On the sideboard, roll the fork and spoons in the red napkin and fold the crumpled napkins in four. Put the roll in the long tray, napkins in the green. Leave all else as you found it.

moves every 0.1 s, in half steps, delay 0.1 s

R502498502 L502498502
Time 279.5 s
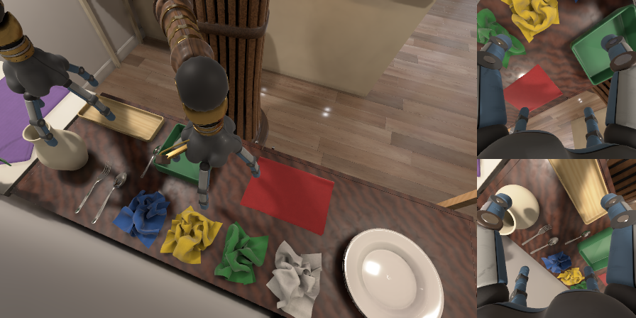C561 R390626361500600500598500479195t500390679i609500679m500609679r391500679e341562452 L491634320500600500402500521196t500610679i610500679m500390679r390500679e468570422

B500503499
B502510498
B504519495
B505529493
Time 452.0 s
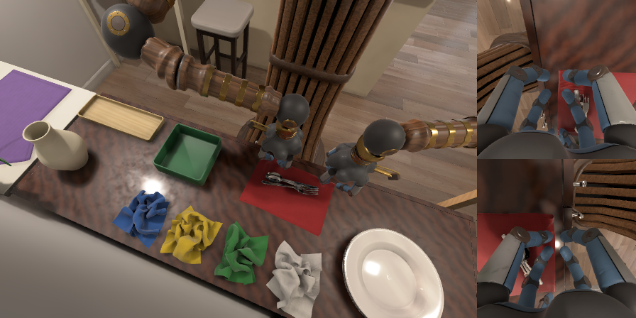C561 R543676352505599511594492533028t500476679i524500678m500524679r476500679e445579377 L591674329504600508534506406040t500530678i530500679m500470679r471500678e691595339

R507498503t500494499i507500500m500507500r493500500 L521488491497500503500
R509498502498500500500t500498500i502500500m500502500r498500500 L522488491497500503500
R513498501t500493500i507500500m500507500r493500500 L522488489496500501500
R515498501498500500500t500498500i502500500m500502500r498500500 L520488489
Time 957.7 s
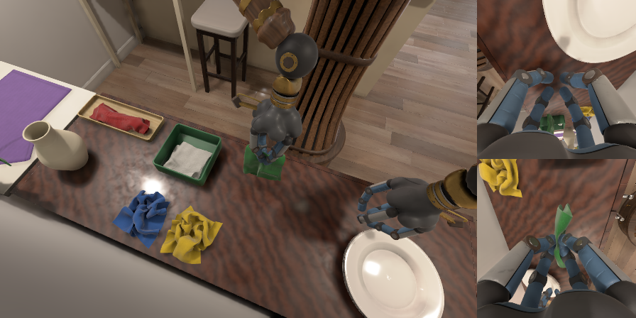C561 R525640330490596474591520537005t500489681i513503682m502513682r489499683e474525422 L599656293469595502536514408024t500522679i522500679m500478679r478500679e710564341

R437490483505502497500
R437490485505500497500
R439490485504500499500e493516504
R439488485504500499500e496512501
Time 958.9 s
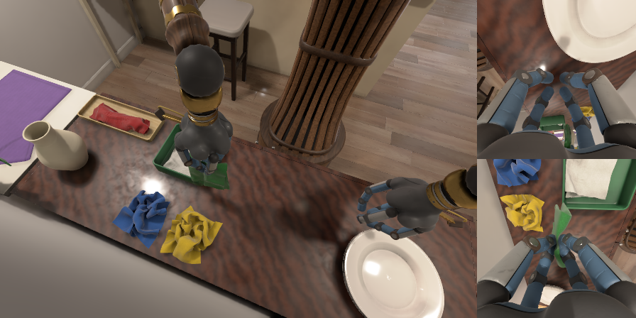C561 R484635321494599487592510539005t500489681i513503682m502513682r489499683e468532428 L599656293469595502536514408024t500522679i522500679m500478679r478500679e710564341

R451504503500502500500e497522497
R452504505502502500500e498522498
R454504504e499524494
R456504504502500500500e501520494
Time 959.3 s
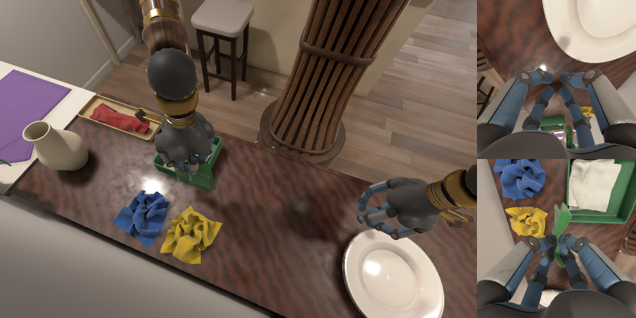C561 R473636321495599489592509538005t500489681i513503682m502513682r489499683e466535429 L599656293469595502536514408024t500522679i522500679m500478679r478500679e711564341

R456504504e502520491
R456504504e500524492
R456508506502500500500e503522493
R463510508
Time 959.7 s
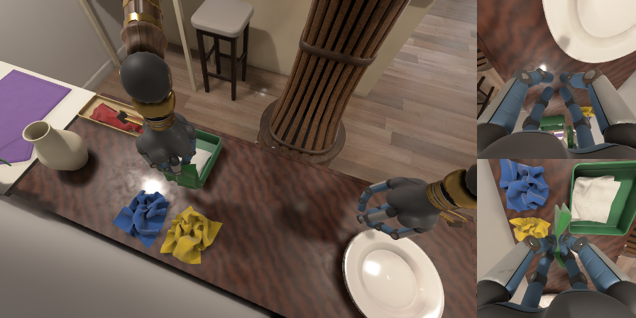C561 R463638321496599490592508539005t500489681i513503682m502513682r489499683e465539430 L599656293469595502536514408024t500522679i522500679m500478679r478500679e711564341

R473514508
R479516509
R482516510
R484514510
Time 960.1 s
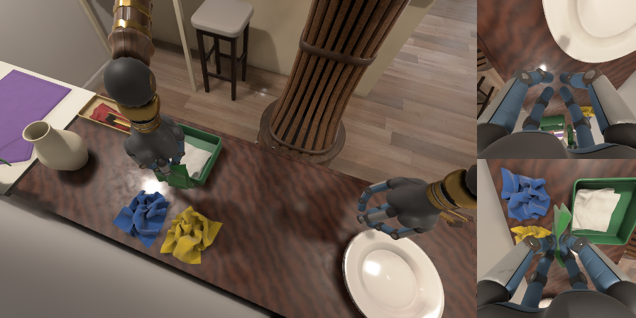C561 R456641322497600491592507539005t500489681i513503682m502513682r489499683e464542430 L599656293469595502536514408024t500522679i522500679m500478679r478500679e711564341

R486514509
R490512508
R491508506
R495502505
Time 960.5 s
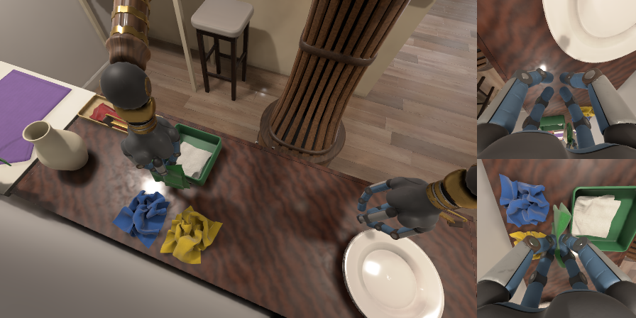C561 R452645324496599491592507539005t500489681i513503682m502513682r489499683e463545432 L599656293469595502536514408024t500522679i522500679m500478679r478500679e711564341

R499500504
hold
hold
R502498502
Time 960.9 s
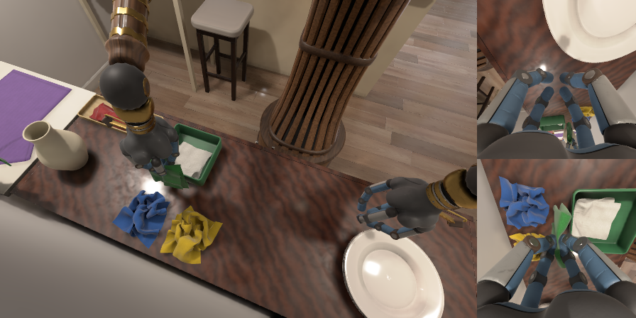C561 R451646325496599491592507539005t500489681i513503682m502513682r489499683e463545432 L599656293469595502536514408024t500522679i522500679m500478679r478500679e711564341

hold
hold
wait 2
R504496501
hold
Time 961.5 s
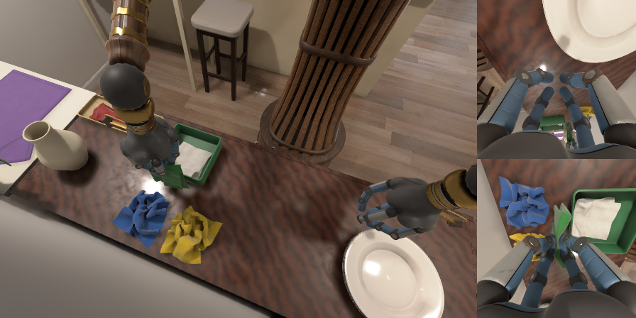C561 R451646325496599491592507539005t500489681i513503682m502513682r489499683e463545432 L599656293469595502536514408024t500522679i522500679m500478679r478500679e710564341

hold
hold
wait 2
R503500505
R505502511
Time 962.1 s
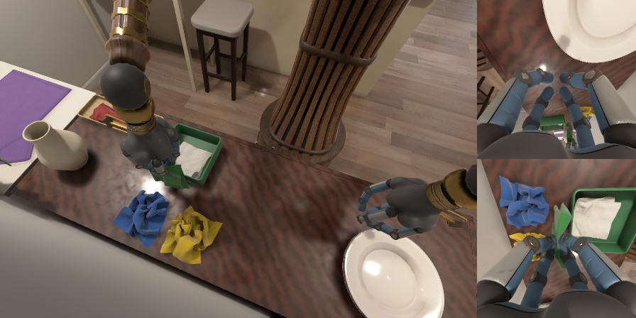C561 R452645325496599491592507539005t500489681i513503682m502513682r489499683e463545432 L599656293469595502536514408024t500522679i522500679m500478679r478500679e711564341

R508504517e500500500
R509504523e498498500
R510506526e494504510
R511508530e492502512
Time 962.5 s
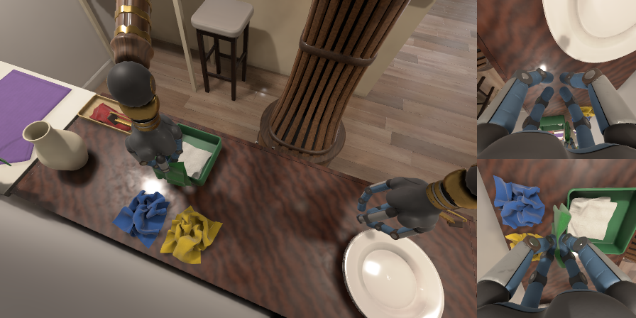C561 R453647328496599491592507539005t500489681i513503682m502513682r489499683e462544434 L599656293469595502536514408024t500522679i522500679m500478679r478500679e711565341

R515512531
R513512532
R513512530
R513510530
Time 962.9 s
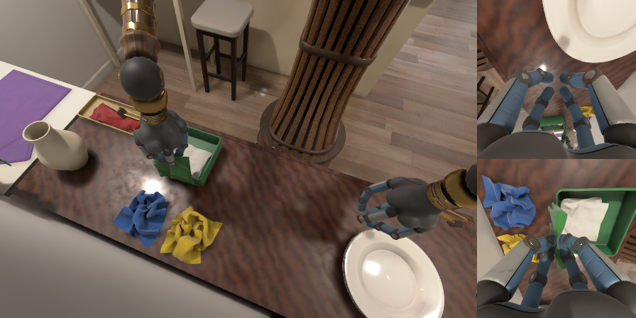C561 R456650335496599490592508539005t500489681i513503682m502513682r489499683e459543440 L599656293469595502536514408024t500522679i522500679m500478679r478500679e711564341

R513512530
R513514530e495506507
R513514530e496502509
R512514528e496504509
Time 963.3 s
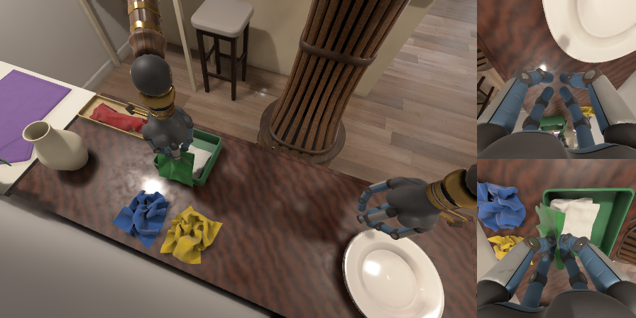C561 R459653341496599490592507539005t500489681i513503682m502513682r489499683e457542444 L599656293469595502536514408024t500522679i522500679m500478679r478500679e710564341

R512516528e496506509
R510516528
R510516528
R512518528502500498500
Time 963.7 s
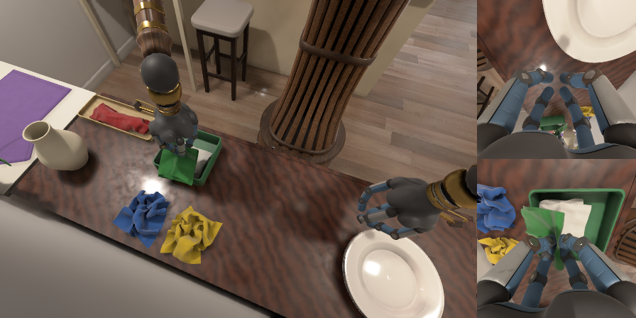C561 R461657347496599490592507539005t500489681i513503682m502513682r489499683e456542448 L599656293469595502536514408024t500522679i522500679m500478679r478500679e710564341

R511516522503500497500
R509516521506500499500
R508516519506500499500
R508516517506500499500
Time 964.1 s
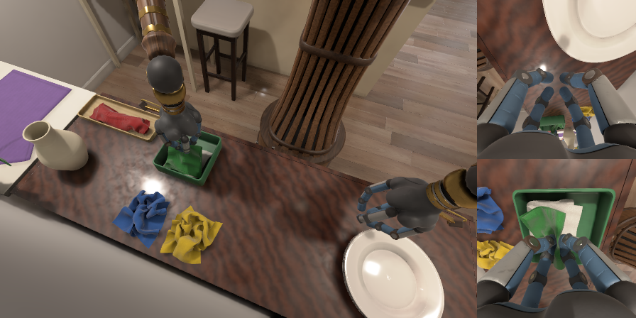C561 R463662352497600493592505539005t500489681i513503682m502513682r489499683e455544450 L599656293469595502536514408024t500522679i522500679m500478679r478500679e710564341

R508518517508500498500e505510487
R507518515507500496500
R507516513505500497500
R507518513506500499500
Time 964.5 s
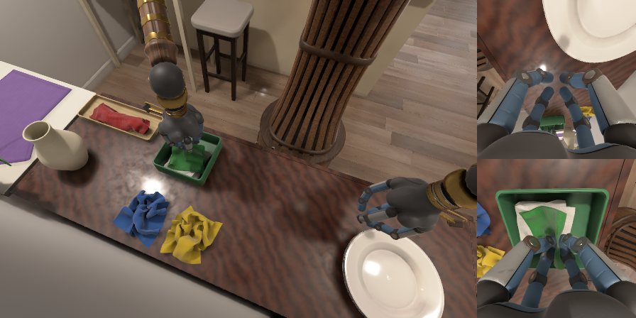C561 R464665355499600498592501539005t500489681i513503682m502513682r489499683e455546449 L599656293469595502536514408024t500522679i522500679m500478679r478500679e710564341

R505516511506500499500
R504514509505500497500
R504514507506500499500
R503514505506500499500
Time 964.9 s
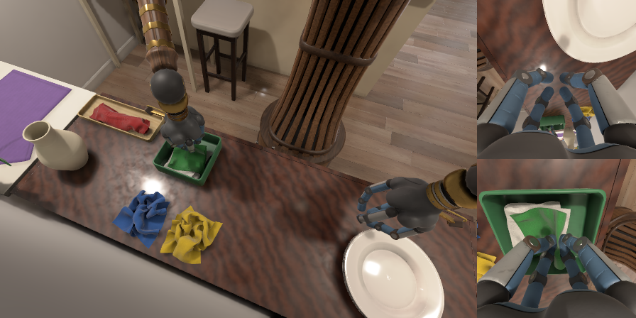C561 R465670357501600503592498539005t500489681i513503682m502513682r489499683e455549448 L599656293469595502536514408024t500522679i522500679m500478679r478500679e710564341

R503512505
R503510505504500499500
R503508503
R503506503502500500500
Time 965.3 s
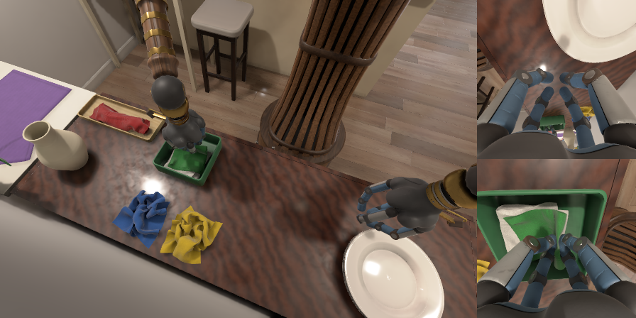C561 R465673358502600506592496539005t500489681i513503682m502513682r489499683e456552446 L599656293469595502536514408024t500522679i522500679m500478679r478500679e710564341

R503504503
Re505502485
hold
R500496500500500500500
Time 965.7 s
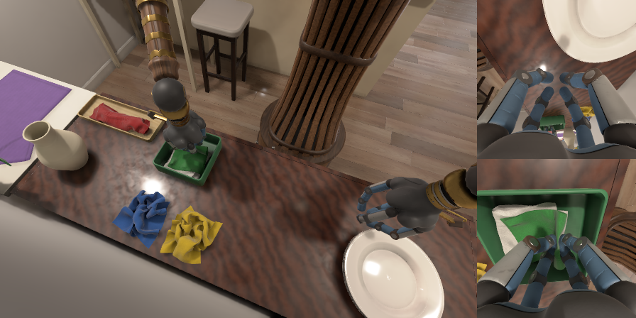C561 R466674359502600507592495539005t500489681i513503682m502513682r489499683e456552445 L599656293469595502536514408024t500522679i522500679m500478679r478500679e710564341

hold
hold
R503498503502500498500
R503496505
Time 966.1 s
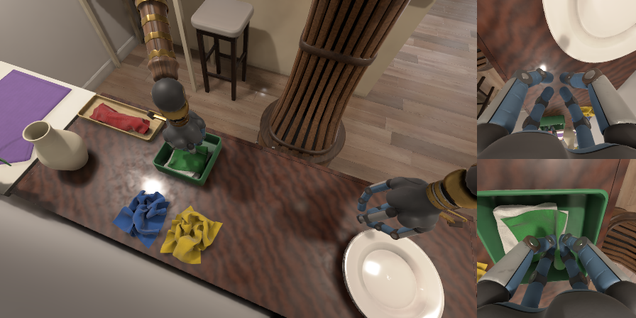C561 R466674359503600507592494539005t500489681i513503682m502513682r489499683e456552445 L599656293469595502536514408024t500522679i522500679m500478679r478500679e710564341

R504494507504500499500
R504492509508500498500
R506492509507500496500
R506492509505500497500
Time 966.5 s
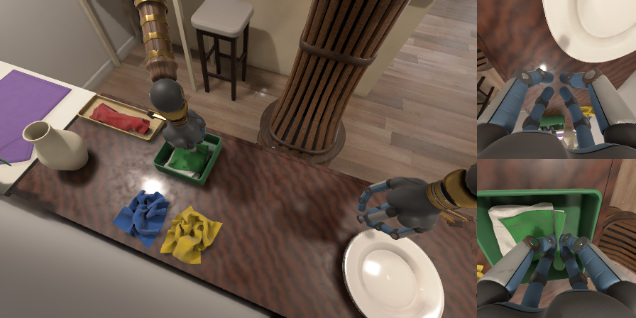C561 R466673360505599511592491538005t500489681i513503682m502513682r489499683e457552444 L599656293469595502536514408024t500522679i522500679m500478679r478500679e710564341

R503494505504500499500
R500496502
hold
hold
R501498504506500499500t500508496
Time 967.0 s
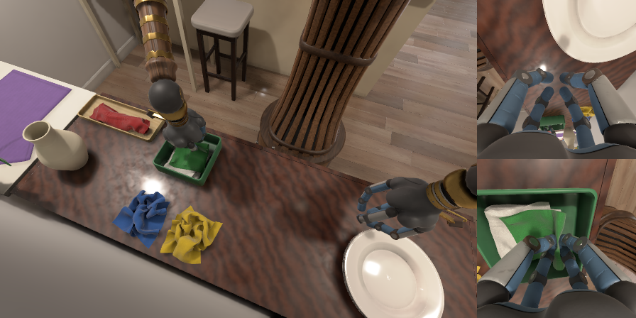C561 R467672361506599514592489538005t500489681i513503682m502513682r489499683e457552444 L599656293469595502536514408024t500522679i522500679m500478679r478500679e710564341

R501498506511500495500t500503497i492497495m498493495r507501495
R503500503511500495500t500495498i502497496m498502496r496501496
R503500503511498495500t500491498i509497497m498510498r488501497
R503500505511500495500t500489499i510497498m498510498r484501499
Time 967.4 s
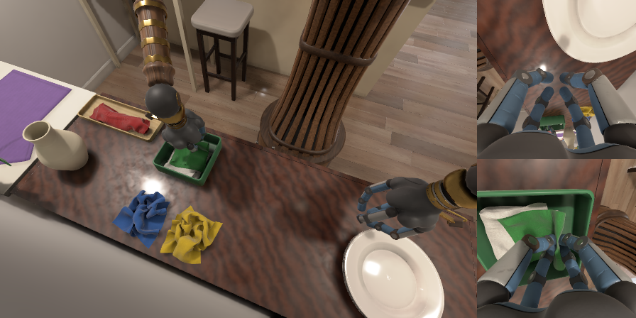C561 R467672362508598520591485537006t500487680i513502681m502513680r488499682e458554441 L599656293469595502536514408024t500522679i522500679m500478679r478500679e710564341

R503498505513500495500i509499500r489501498
R503498503517500494500i504500500r496500499
R503498503519500494500t500499500r501500499e529526448
R505498505521500491500m500500501
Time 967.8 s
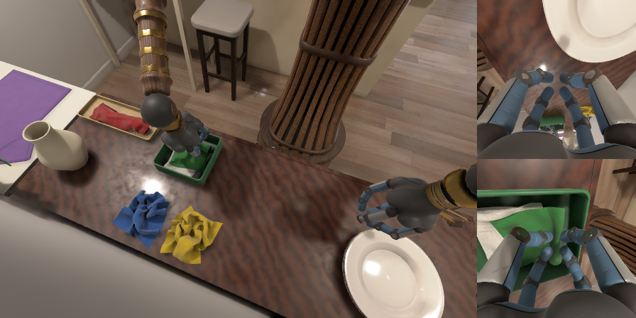C561 R467672363512594530591477535026t500477679i523500679m500523678r476500679e461558435 L599656293469595502536514408024t500522679i522500679m500478679r478500679e710564341

R503494505521500493500t500501500
R504486507
R507476511
R503472512498500500500e497480503
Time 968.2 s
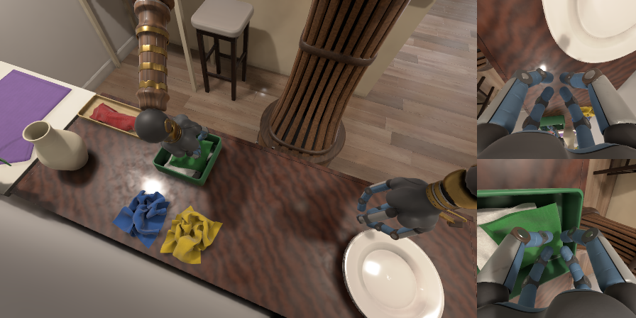C561 R468672364517589542589468532027t500477679i523500678m500523679r477500679e466561428 L599656293469595502536514408024t500522679i522500679m500478679r478500679e710564341

R504472509496500501500
R509470504494500501500
R516468498492500502500
R525466492491500504500
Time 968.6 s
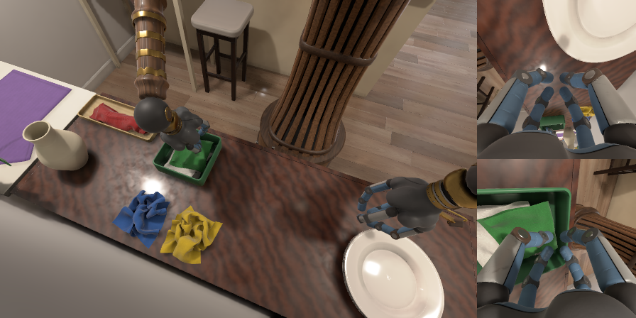C561 R469665365516590540589470533026t500478679i523500678m500523679r477500679e463555432 L599656293469595502536514408024t500522679i522500679m500478679r478500679e711564341

R534466486489500505500
R537464482487500505500e500468502
R539464481487500505500e502468500
R539464481487500505500e502468502
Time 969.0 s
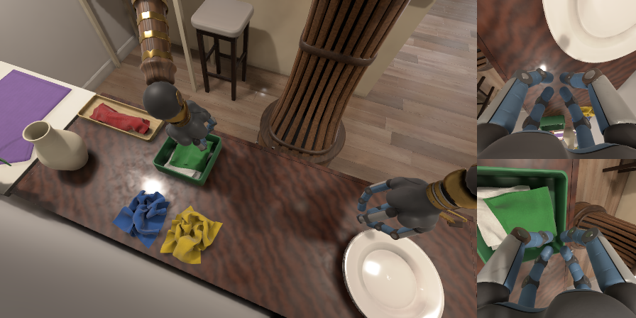C561 R475658362513594532590476535026t500478679i523500678m500523679r477500679e461547435 L599656293469595502536514408024t500522679i522500679m500478679r478500679e710565341

R537464483487500505500
R533468484489500505500
R528472486488500503500
R519482492492500502500
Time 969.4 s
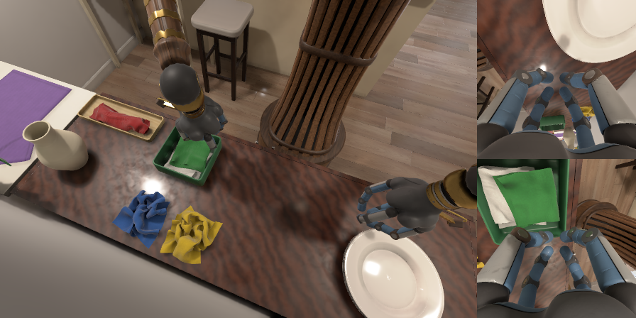C561 R483651357508597523591484538026t500478679i523500678m500523679r477500679e461540436 L599656293469595502536514408024t500522679i522500679m500478679r478500679e710564341

R512490497496500501500
R506494499
hold
hold
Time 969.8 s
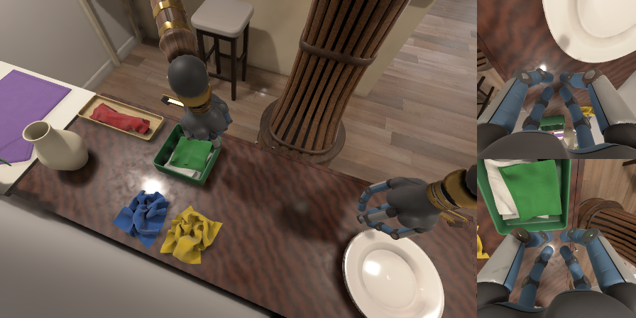C561 R486648355507598519591486538026t500478679i523500678m500523679r477500679e461538437 L599656293469595502536514408024t500522679i522500679m500478679r478500679e710564341

hold
R500498500498500500500 L495498503
R499500494496500501500 L484500503498502500500
R497502486494500499500 L470500503496504501500
R496502480492500500500t500501500i499500500m500499499r501500500e505508487 L456502504495504503500i499500500m500501500
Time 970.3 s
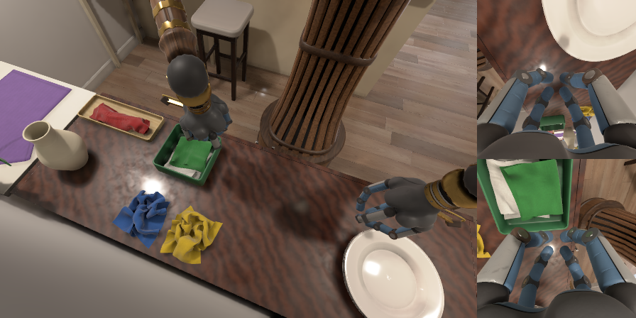C561 R486648355507598518591487538026t500478679i523500678m500523679r477500679e461538437 L597656293469595502535513407024t500522679i522500679m500478679r478500679e709565340

R492504473490502500500t500503498i496500498m500495497r504500498e505510487 L446504506493506504500t500499500r501500500
R490504465488502501500t500501500i499500500m500498500r502500500e505514487 L440502507493506504500
R491506461486500501500t500501499i498500499m500497499r502500499 L436502506490506502500
R491506459486500501500t500504499i495500498m500495498r506500498 L436502506490506502500i499500500
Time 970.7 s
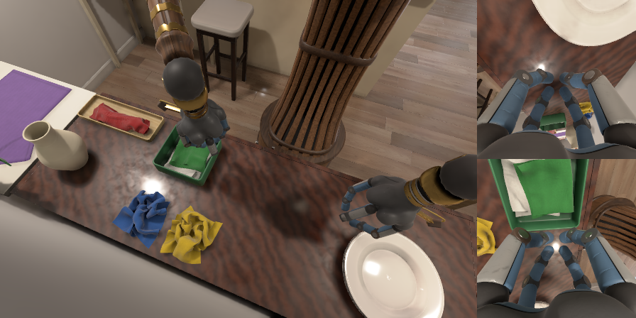C561 R484649349507599512592489538021t500479678i521500678m500520678r479500678e462539436 L587657293467594499531510406023t500522679i521500679m500479679r478500679e701566338

R491506459484500502500t500499500i501500500m500501500r499500500 L438502506491504504500t500499500r501500500e446506489
R491506459484500502500t500501500i498500499m500497499r503500499 L438502506493504504500e447504491
R491504459484500502500t500499502i502500502m500502502r498500502 L438502506493506504500e443512492
R491506459484500502500t500501500i500500501m499500500r501500500 L438504506491506504500i499500499m500501499e445512494
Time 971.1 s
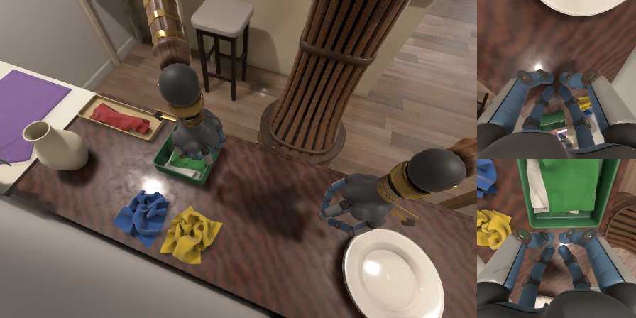C561 R481651338507600500592494539019t500480678i520500677m500518677r481500677e462542435 L571658294465593494527504404022t500521679i520500679m500479679r479500679e690567336

R490506457484500502500t500504498i495500498m500495498r505500498 L438502506491506504500m500501500e446510496
R491506459484500502500t500499500i501500501m500502501r499500501 L436502506491506504500e442510497
R489506459484500502500t500502499i498500499m500498499r502500499 L436502506491506504500i501500500e442512499
R489510461486500501500t500499502i502500502m500503502r498500502 L438504508491506504500e443516500
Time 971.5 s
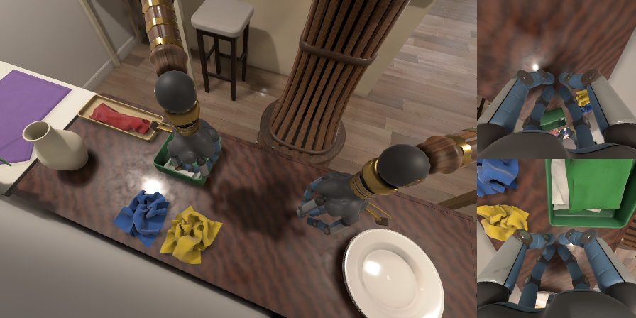C561 R479653329506599490592498540014t500483677i518500677m500516677r484500677e462546433 L558659295462592491523500403021t500520679i519500678m500480679r480500679e679568334

R491514467485500499500t500500501i499500500m500499500r501500500 L438502506491506504500t500497499i496500499m500505498r505500498e443514502
R490518472487500497500t500503498i494500497m500495497r506500497 L438502506493506504500t500499500i499500501m500501500r501500500e439510503
R488522476489498496500t500501500i499500500m500501500r501500500 L440502505491506504500t500498499i497500499m500504498r504500498e439508503
R488522476487498497500t500503499i497500499m500498499r503500499 L440504505491506504500t500501501i501500501m500499501r499500501
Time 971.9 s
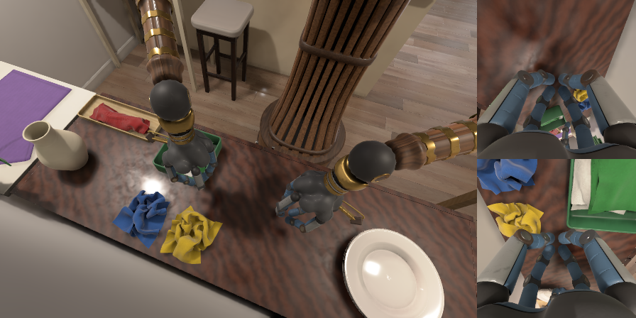C561 R476656320507598480592502540016t500482679i518500678m500518678r483500678e463552433 L543660295460591487518494402017t500519678i518500678m500482678r482500678e667570335

R488522476487498497500t500499502i503500503m500503503r497500503 L440504505491504504500t500500501
R488522476489498496500t500499500i500500501m500501501r500500501 L442504505491504504500
R488524476489498496500t500503498i495500497m500496498r505500497 L445508502493506504500
R488524476487498497500t500500501i499500500m500499500r499500500e510544488 L451512501493508506500t500499500i499500500r501500500
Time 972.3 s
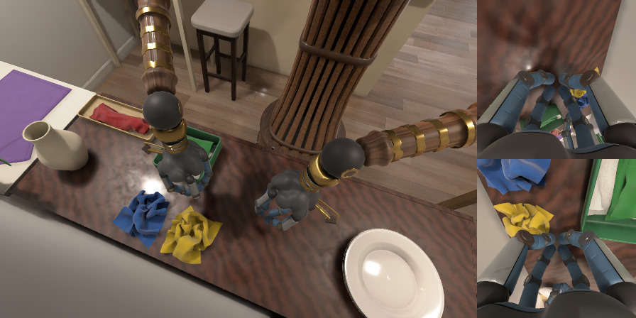C561 R473662313511595471591502542014t500483678i517500679m500517678r484500679e463560433 L527662296457589483513487402018t500519679i519500679m500482679r481500679e655572336

R490522475487498497500t500501500i498500499m500498499r502500499e512540489 L453514500491508506500e450520513
R490522475489500496500t500498501i503500502m500502502r496500502e514544489 L452514498491508506500e448518516
R492522481491500496500e514542489 L453516500493508506500e445522518
R495522489493498497500t500499501 L453516500493508506500m500501500
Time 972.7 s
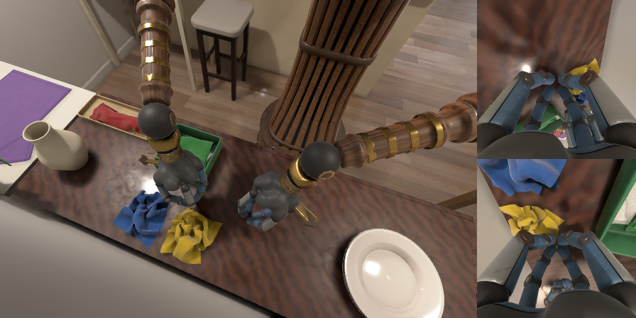C561 R470668307515592463590503543011t500484678i515500677m500515677r486500677e464568432 L515665295453586481507482402017t500518679i518500679m500482679r482500679e645575339

R498518492r499500501 L453514500491508506500
R501516496 L453516500491506504500
R500514498498502500500 L452516498491506504500
R502516498 L455516500493508506500t500499499i499500499m500501499
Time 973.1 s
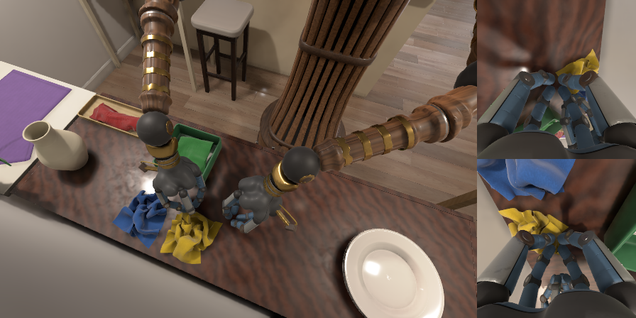C561 R469673304516591461590503544014t500483679i516500678m500517679r483500679e466573431 L503669295449584480502477403016t500518679i518500679m500482679r482500679e634580343

R502516498 L459516499493506506500t500499500i499500500m500501500r501500500
R502514498 L463516498493504506500
R502512500 L473516498
R504510501 L484516500
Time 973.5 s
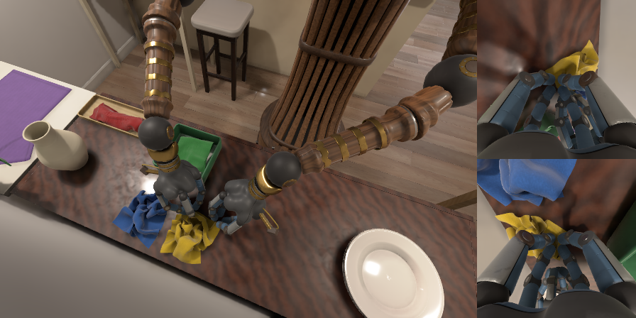C561 R468677303516590460590503543014t500483679i517500678m500517679r483500679e467577430 L493674294445581479498473404015t500517679i517500679m500483679r483500679e624585349

R502508500 L487516499498500500500
R502506500 L489516498
L494512501
R502500502 L503506503
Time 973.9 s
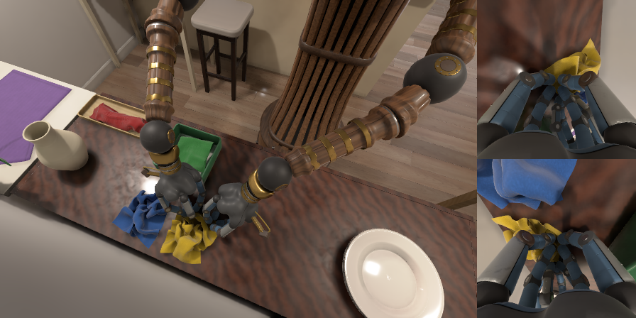C561 R468680303516590460590503543014t500483679i516500678m500517679r483500679e468579429 L489677293445581478497472404014t500517679i517500679m500483679r483500679e617588355

Ri501500501 L505500503
R502500502 L505500503
Ri502500502 Li501499500
hold
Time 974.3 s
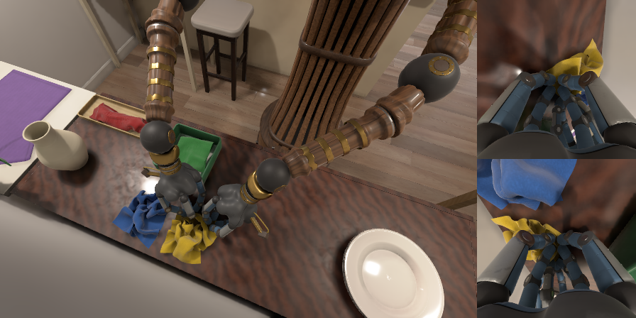C561 R468680303516590460590503543014t500483679i515500678m500517679r483500679e469579429 L488679293445580478497472404014t500517679i516501678m500483679r483500679e616589356

Ri503500502 Li502499501
Ri504500502
Ri505500502 Li503499502
R506500499i505499503 L507496503
R508500498i506499503 L511496502502500500500i504498502
R512500497500500502500e511498485 L516498498502498500500
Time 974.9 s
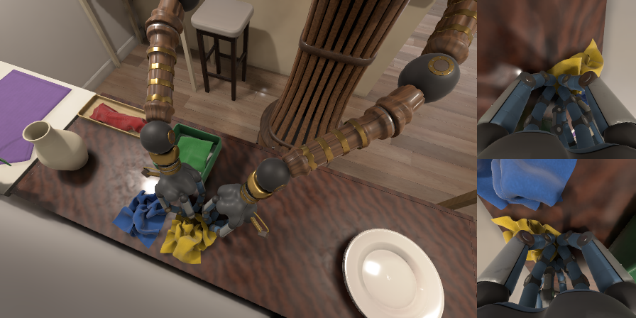C561 R468680303516590460590503543014t500483679i514500678m500517679r483500679e469579429 L489680293445580478497472404014t500517679i515501678m500483679r483500679e616589355

R516500497 L522498499e505498493
R521500495498500502500i507501503 L528498498502496500500
R527500494498500502500 L534498495504496499500i505499503
R531500491501500504500i507502503 L538498496504496499500
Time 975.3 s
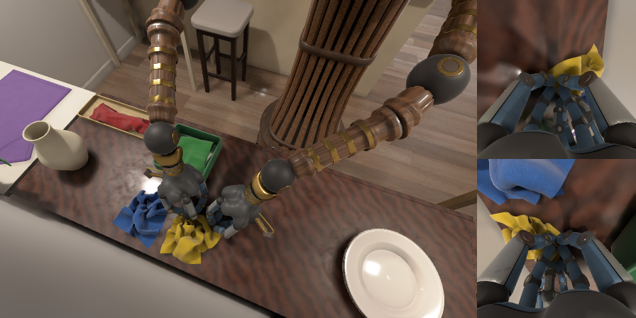C561 R470680302515590460590504543014t500483679i515499678m500517679r483500679e469577427 L493680292446581478499473404014t500517679i515499678m500483679r483500679e620588353

R533502491501502504500i507502503 L542498495504496499500i506500503
R537502492499502504500 L541498493504496499500
R538502494i508502504 L541498493506494499500
R538502496500500502500e514494480 L542498495506494499500i506500503
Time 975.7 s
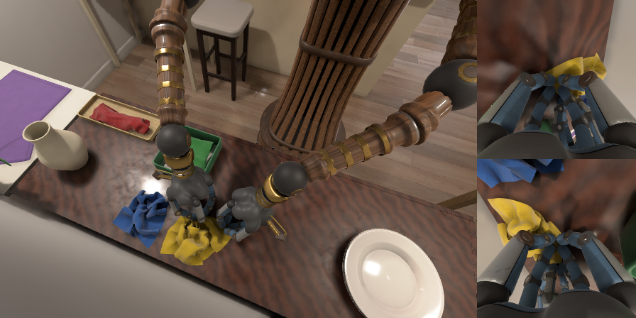C561 R476680300512591460591506542014t500483679i515499678m500517679r483500679e470575425 L500679290447582478502475403014t500517679i515500678m500483679r483500679e628587348

R537502500500500502500i508503504 L542500495503496497500e522496489
R540500503498500502500 L542500495503496497500i507500503
R540502505i509503504 L542498495504494499500
R539502508498500502500i509503504 L541498499504494499500
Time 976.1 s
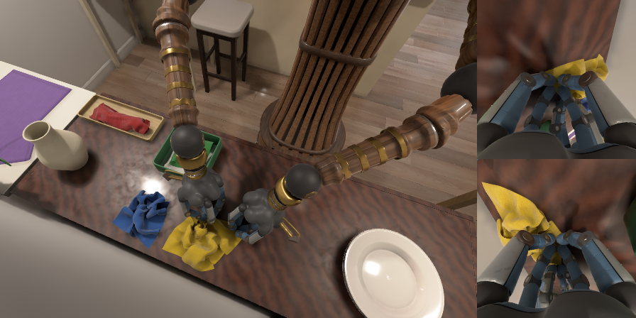C561 R484680299510591459591509542014t500483679i515499678m500517679r483500679e471572423 L509679288449583479506479402014t500517679i515500679m500483679r483500679e636586344

R539502510 L541500501504496499500i507499502
R537502510 L542500503504496499500
R537502508498500500500i509503505 L542500505503494497500
R537502508 L543500507503494497500e525496492
